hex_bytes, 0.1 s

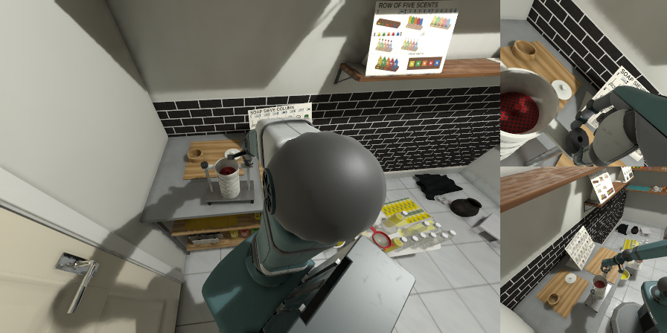R -9 531 495, 0 100 0, -14 0 99, 9, tips 2 30 125, 27 62 125, 6 45 69. Base. Head -39 49. Camera 1598, 0 75 66, 100 0 0

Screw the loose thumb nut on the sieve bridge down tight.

800800800800800800FFF80E8097FE7E88017FF800800800800800800800800
